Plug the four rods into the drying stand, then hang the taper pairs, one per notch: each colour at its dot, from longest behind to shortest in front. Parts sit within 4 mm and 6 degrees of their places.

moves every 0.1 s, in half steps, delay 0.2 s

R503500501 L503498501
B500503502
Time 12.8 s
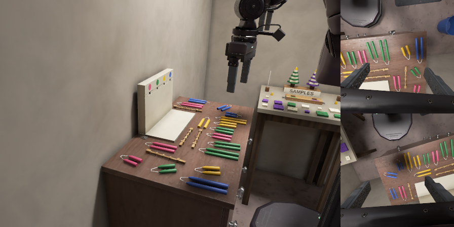C524 R603520528500600500447500415110e669455566 L554553423500600500447500415110e616450464

B501511506
R503498498 B502523512
B503534519
B504542524
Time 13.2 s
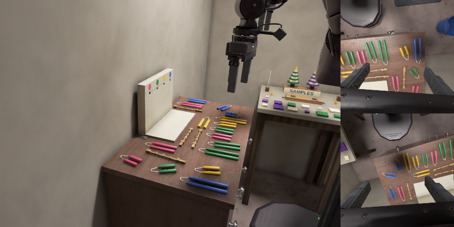C524 R601520526500600499448499415110e667455564 L553552420500600500448500415110e614450462

B504547527
B504550528
B504551528
B503548526
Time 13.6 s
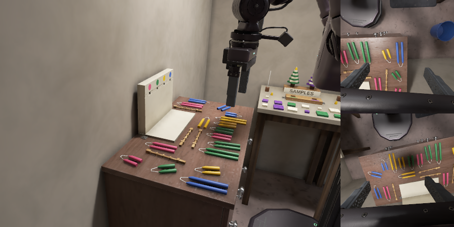C524 R588520506500600500453500412110e652455548 L547553397500600500454500411110e606450443

B503543524
B503535520
B502526514
B501515508
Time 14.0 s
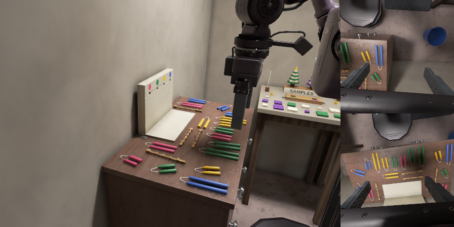C524 R574520477500600500461500408110e635455528 L542553366500600500462500408110e598450419

hold
hold
L506496506
hold
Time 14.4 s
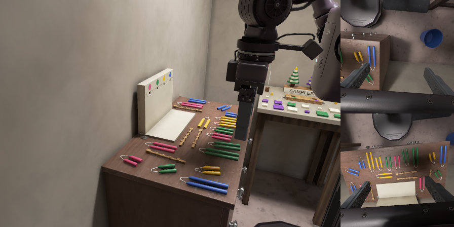C524 R571520471500600500463500407110e629455521 L541553359500600500464500407110e595450411

hold
hold
hold
hold
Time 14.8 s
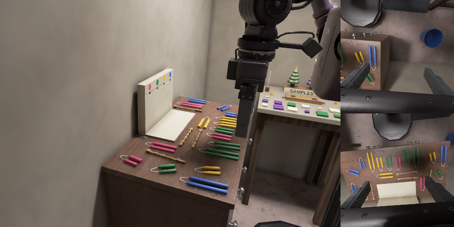C524 R571520471500600500463500407110e629455520 L542553359500600500464500407110e595450411

hold
R505502504 L505500504
R503514501e496516493 L503514501e495516496
R501532497e496534493 L501532497e495534496
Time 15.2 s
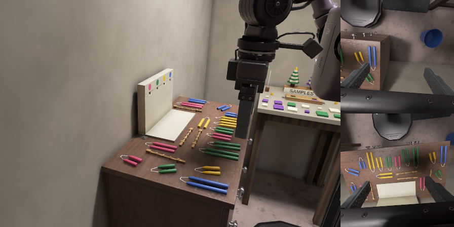C524 R571520471500600500463500407110e629455521 L542553359500600500464500407110e595450411

R502542499e498544497 L502542499e496544498
R503542501e497544499 L503540501e497544499
R507534503e501538497 L504532502e500540500
R507518503e500524496 L504516502e499524498
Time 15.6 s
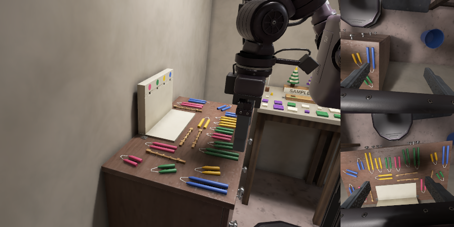C524 R570528471500600500463500407110e628461520 L541561359500600500464500407110e594456411

hold
hold
hold
hold
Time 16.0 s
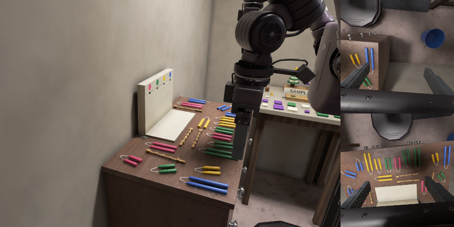C524 R571531471500600500463500407110e629466520 L541564359500600500464500407110e595462411

R500504507500500500460
R488520526499500498460e501502506
R475536548498500497460e505500511
R464552567496500498500e496508521
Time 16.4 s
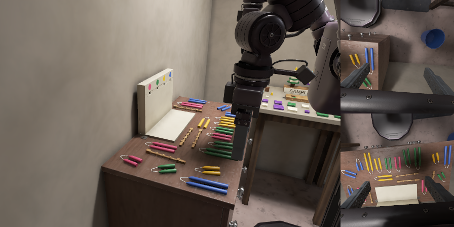C524 R570532472500600500463500407110e629466521 L541564359500600500464500407110e595461411

R455564579496500498460e482522532
R453570585497500499460
R453572585497500499460
R455572584499500498460
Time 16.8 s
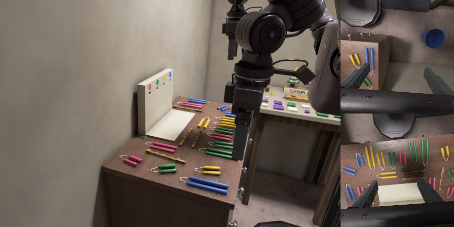C524 R561545487503600497463499407072e628468525 L541564359500600500464500407110e595461411

R457574583500498500460
R457576583498498501460e459554532
R457576583498500501462e458560531
R460578583e460560522
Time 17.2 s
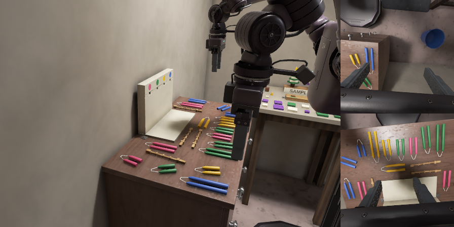C524 R550561505505600496464498407055e621476532 L541564359500600500464500407110e595461411

R460578581e462560519
R459580579499500503500e461568517
R461580578e460572511
R464582579499500503500e461576505
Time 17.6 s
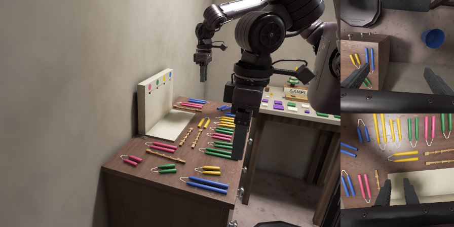C524 R541579523505600495464497407024e612489538 L541564359500600500464500407110e595461411

R463584577e462584500
R466586575499500503500e460588489
R469584568500500504500e460594477
R474576553
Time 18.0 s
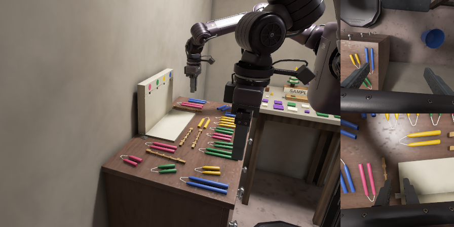C524 R532598541504600494464496407024e604506540 L541564359500600500464500407110e595461411

R484562538
R493532519
hold
R503496498499500503500
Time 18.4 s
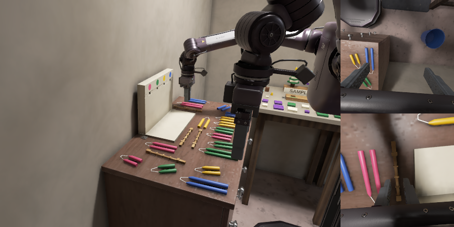C524 R527614552503600495464496407024e598523535 L541564359500600500464500407110e595461411

hold
hold
hold
L503500501
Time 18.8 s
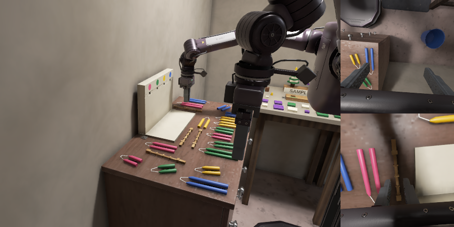C524 R526614552502600494464495407024e597524535 L542564359500600500464500407110e595461411

R508500498
R510498496
R509498499
hold
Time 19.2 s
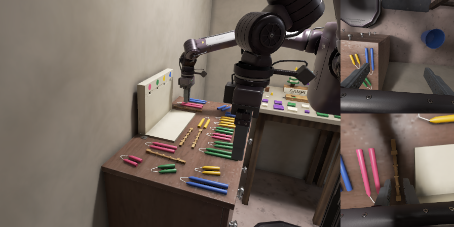C524 R526614552502600494464495407024e598524535 L541564359500600500464500407110e595461411

hold
hold
R504532500
R505562501
R504558500
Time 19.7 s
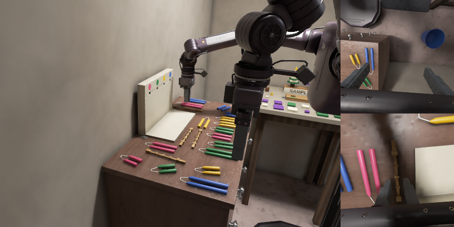C524 R527614552502600494464495407024e598524536 L541564359500600500464500407110e595461411

R503532498
R506514499
R506502499
hold
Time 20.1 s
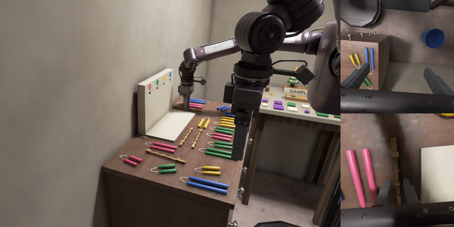C524 R527625552502600494464495407024e596532533 L541564359500600500464500407110e595461411

R506498499500500500476
hold
hold
hold
hold
